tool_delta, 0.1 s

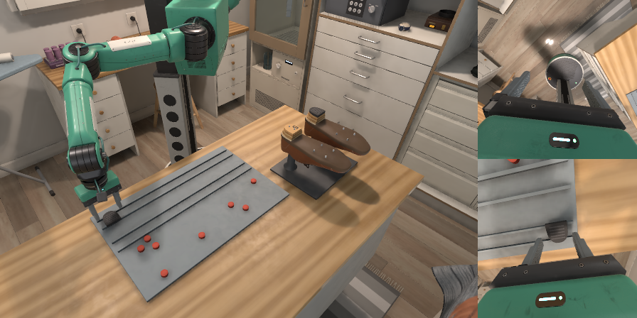R -402 742 620, -1 100 0, -74 0 -68, 61. L 233 426 1559, 0 100 0, -12 0 -99, 110. Base. Camera 797, 0 65 76, 100 0 0

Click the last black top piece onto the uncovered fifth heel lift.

R500501504500500501500 L500500500 B500500500
